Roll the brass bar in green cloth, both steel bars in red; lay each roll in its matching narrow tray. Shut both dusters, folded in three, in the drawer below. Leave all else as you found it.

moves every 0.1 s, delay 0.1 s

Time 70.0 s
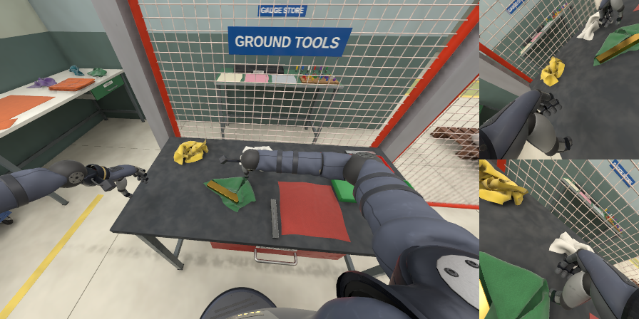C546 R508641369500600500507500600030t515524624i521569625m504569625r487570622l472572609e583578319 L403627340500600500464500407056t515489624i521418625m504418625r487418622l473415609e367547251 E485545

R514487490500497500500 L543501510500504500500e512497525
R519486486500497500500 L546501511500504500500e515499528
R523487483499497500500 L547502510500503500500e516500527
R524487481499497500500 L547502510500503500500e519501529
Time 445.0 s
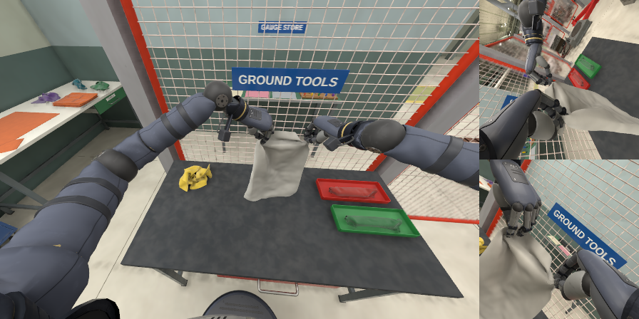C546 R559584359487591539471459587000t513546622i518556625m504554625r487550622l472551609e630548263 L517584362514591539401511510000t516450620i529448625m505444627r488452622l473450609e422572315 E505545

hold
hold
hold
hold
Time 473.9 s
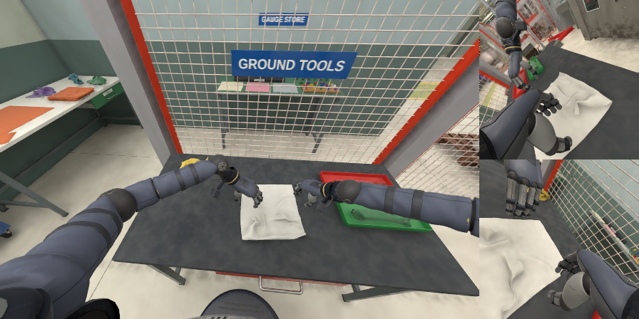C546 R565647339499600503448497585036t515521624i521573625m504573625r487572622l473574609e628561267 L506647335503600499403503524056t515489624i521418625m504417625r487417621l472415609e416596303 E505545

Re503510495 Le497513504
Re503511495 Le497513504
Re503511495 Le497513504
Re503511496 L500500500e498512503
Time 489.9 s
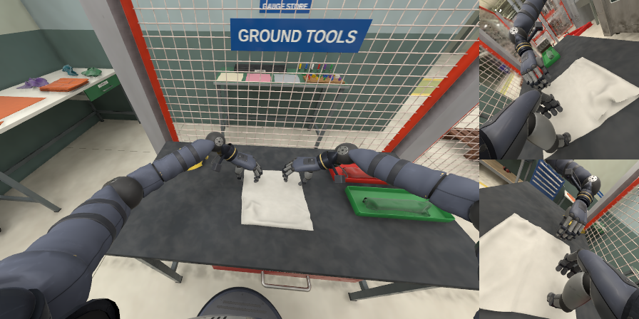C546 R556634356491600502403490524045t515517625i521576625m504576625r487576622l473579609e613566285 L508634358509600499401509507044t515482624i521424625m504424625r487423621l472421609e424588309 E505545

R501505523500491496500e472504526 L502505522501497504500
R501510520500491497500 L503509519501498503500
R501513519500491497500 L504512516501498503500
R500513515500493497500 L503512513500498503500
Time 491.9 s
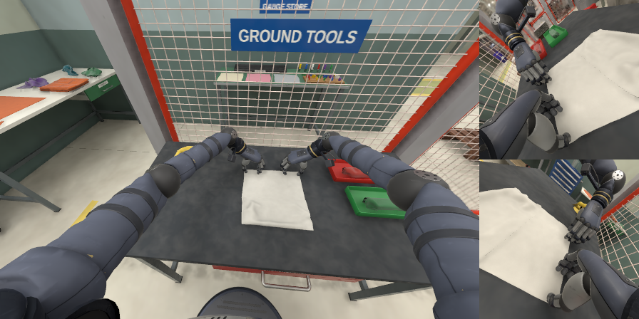C546 R561644372499600501401499514045t515516625i521576625m504576625r487576622l473579609e595572298 L514644375501600500400501503044t515483624i521424625m504424625r487423621l472421609e447584314 E505545

Rt500502499
R500505500
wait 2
Rt500508500i500492500m500492500r500491500l500492500 L500505500500501500500t501491500i500508500m500508500r500508500l500509500
R499504500499498500500t500512500i500488500m500488500r500487500l500489500 L501504500t501488500i500511500m500511500r500512500l500512500
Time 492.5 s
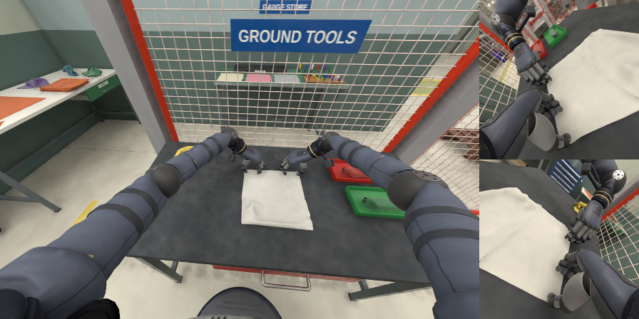C546 R561644372499600501401499514045t515517624i521576625m504576625r487576622l473579609e595573298 L514644375501600501400501503044t515483624i521424625m504424625r487424621l472421609e447584314 E505545

R498504500i500488500m500488500l500489500 L501505500499502500500i500511500m500511500r500511500l500511500
R498505500500498500500t501509501i500495500m500495500l500495500 L501505501499502500500t501495499i500503499m500501500r500504500l500504500
R499505500500498500500t500502501i500495500m500496500l500497500 L500505500500502500500t502482495i500511497m500504499r500504500l500503500
R500505500499498500500t500502500 L500505500500502500500t503471489i499518495m500507498l500503500
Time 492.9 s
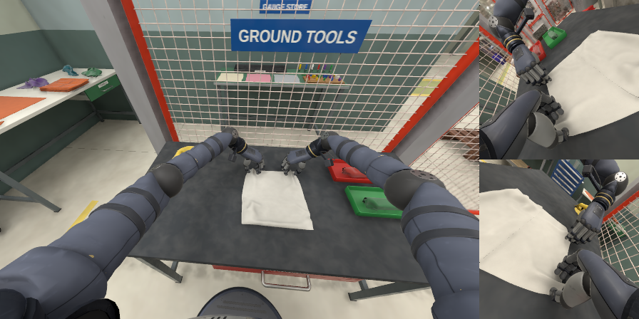C546 R560644372499600501401499511023t515528624i521568626m504565625r487564622l473568609e594573299 L515644375501600501400501505025t515472624i521432625m504434625r487435622l472433609e449584314 E505545

R499505500499498500500t501506498i500494498m500497499r500495500l500493500 L501504500t503470487i499519494m500509497
R498505500500498500500t502518494i500488496m500494498r500494500l500493500 L501503501499502501500t502481492m500507498r500503500l500503500
R498505500500498500500t502522493i500486496m500493498 Lt501489495i500510497r500504500l500504500
R499504499500498500500t501515495i500490497m500495499 L501502500500502501500t501493498i500508498m500502500
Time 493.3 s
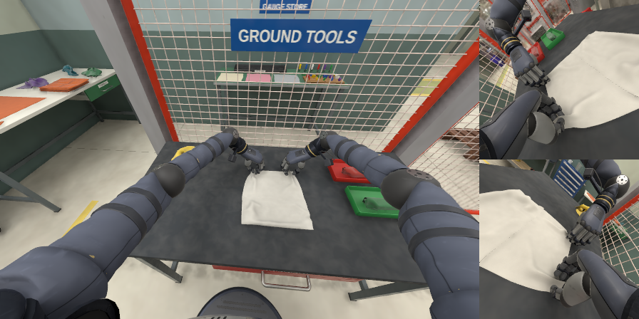C546 R559644372499600501400499508007t516538621i521560624m504560624r487559622l472561609e592573299 L516644374501600500400501508000t517454618i521441623m504441623r487438622l472437609e452583314 E505545

Rt500503499i500495499m500499500l500499500 Lt500497500i500507499m500501501r500503500l501503500
Rt500499501i500496500r500498500l500498500 Lt499501501i500505499m500500501r500503500l501503500
R501503500t499496502i500498500m500501501 L499503501500500500500t499504502i500504500r500503500
Rt499494502i500499500r500498500l500498500 Lt499505503i500503500m500500501r500503500l500503500
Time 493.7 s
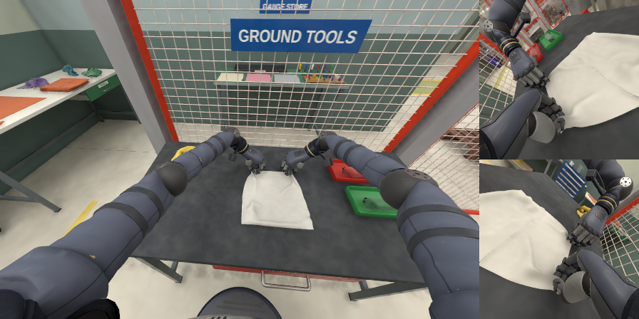C546 R558644372499600501400498507000t516543621i521558624m504558624r487557622l473559609e592573300 L516644374501600500400501510000t517455620i521441624m504442624r487443622l473441609e452583314 E505545

Rt499495502m500500501r500498500l500497500 Lt499506503i500501500m500499501
Rt500495502r500498500 Lt499505502
Ri500500501 Li500500501m500499501r500501500l500501500
Rt500496502 Lt500504501
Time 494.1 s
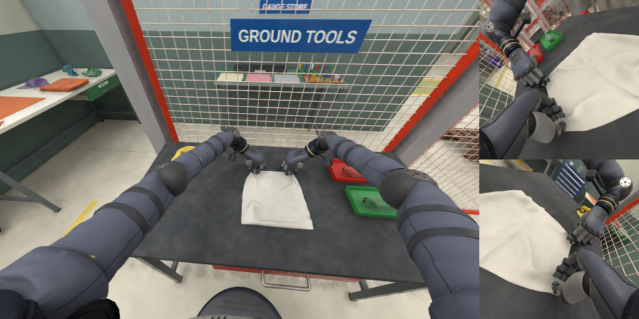C546 R558644372499600501400498507005t515538623i521558624m504558624r487554622l473556609e592573300 L516644375502600500400502510004t515461623i521442624m504442624r487445622l472443609e453583314 E505545

Rt500498500i500499500 Lt500502501
Rt501509497i499494498m500497499r500499500 Lt501491497i500506498m500503499r500501500l500501500
Rt502521491i499488495m500493497l500499500 Lt503478491i499512495m500506497
Rt504529486i499483493m500491496 Lt504470485i499517492m501509496r500501500l500501500
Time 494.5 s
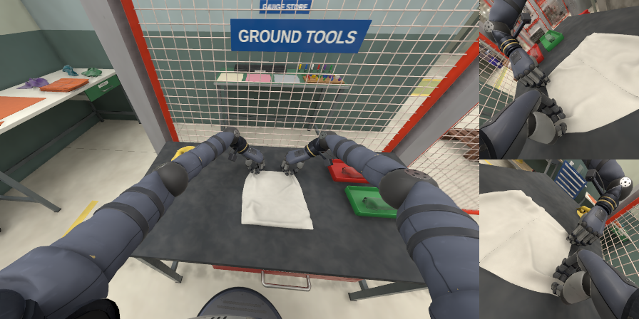C546 R558644372499600501400498507001t516540622i521557625m504557624r487554622l473555609e592573300 L516644375502600500401502510001t516459622i521443625m504443624r487446622l472444609e453583314 E505545

Lt503475487i499516493r500501500
Rt503523488i499483493r500499500 Ll500501500
R501503500t503523488i499482493m501494498r500498500l500499500 L499503500i498517493r500501500
Rt503524488m501493498 Lt503476487m500508497r500501500l500501500
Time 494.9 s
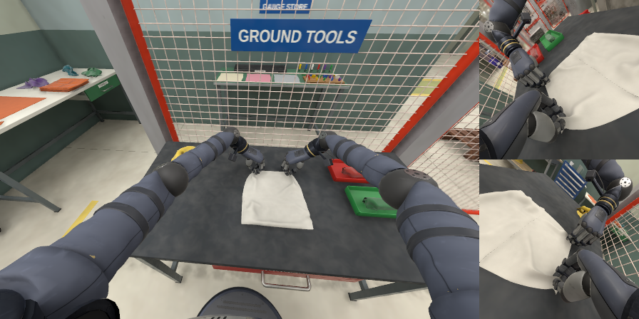C546 R558644372498600501400498507000t516544621i521557625m504554623r487552622l473554609e592573300 L516644374502600500400502510000t516455621i522444625m505444624r487447622l472445609e453583314 E505545

R500503500t503524487l500498500 Ll500501500
Rt503525487i498481492m500492497r500498500l500498500 L499503501i498518493r500501500l500501500
Lr500501500l500501500
Lt504475487
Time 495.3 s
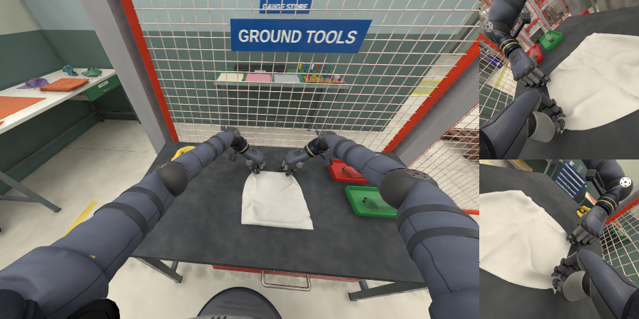C546 R558644372499600501400499507000t517545621i527554625m504553624r487551622l473552609e592573300 L517644374502600500401502510000t515456621i520444625m504445624r487448622l472446609e453583314 E505545

Ri491485494m501492496r500499500l500499500 Lm500508497r500501500l500501500
Rt502525487 Li501519492
Rm500492496l500499500 Lr500501500
Ri494482492m500491496r500499500l500499500 Lt505474486m501509496l500501500
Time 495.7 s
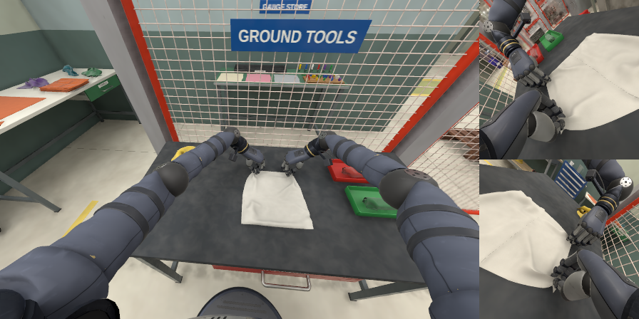C546 R558644372499600501400499507000t516546621i525554625m505553624r487549622l473551609e592573300 L516644375502600500401502510000t516455622i523444625m503445624r487449622l472447609e453583314 E505545

Rt503525486l500498500 Lr500501500
Ri495481491r500498500
hold
R501503500 L499502500
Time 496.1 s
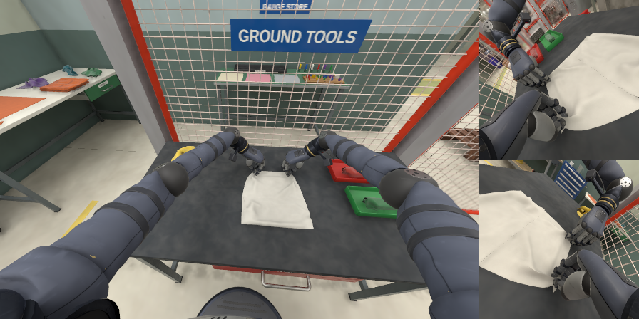C546 R558644372499600501400499507000t515546621i522555626m504552624r487548622l473550610e592573300 L517644374502600500401502510000t517455621i527446625m504446624r487450622l472448609e453583314 E505545

R501501500i497480491 L499500500
R500498500 L498498500501499500500i492516493
R500494499501499500500 L499493500
R500489497 L499488498501499499500i494518492
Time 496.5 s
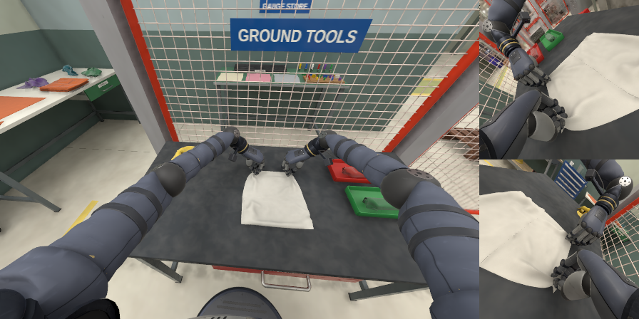C546 R558643371499600501400499506000t516546622i526554626m504553625r487547622l473549609e593572298 L516643374502600501400501509000t513454621i520444626m503445624r487450622l472448609e450583313 E505545

R500485495503500501500t503526486m501490495e517489493 L499485496502499499500t506475487i500520491
R500483494504501500500 L499484494503499500500r500501500
R500482492504500500500 L500482492504499500500l500501500e476497501
R500480490504500500500i493481491 L499481490505500499500m502511495
